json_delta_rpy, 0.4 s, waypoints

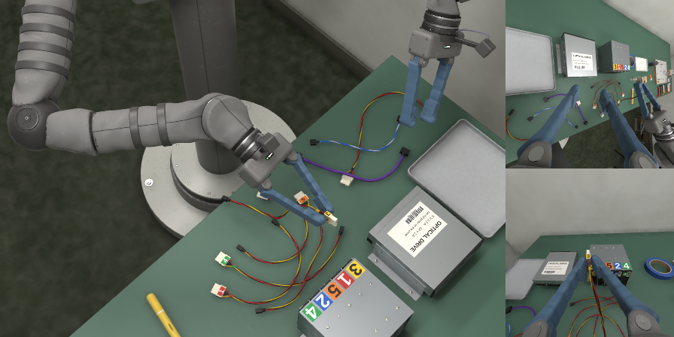R 645 63 217, 79 51 -33, 57 -82 8, 6. L 522 292 248, 55 -32 -77, 19 -85 49, 42. Camera 1142 -184 1456, -45 11 -89, 28 96 -2

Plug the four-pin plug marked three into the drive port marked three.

{"right": {"position": {"x": 7.4, "y": -0.5, "z": -97.4}, "rotation": {"roll": 0.5, "pitch": 7.4, "yaw": -7.0}, "grip": 0.00}, "left": {"position": {"x": 0.0, "y": -0.3, "z": 0.0}, "rotation": {"roll": 0.5, "pitch": -0.1, "yaw": -0.4}}}
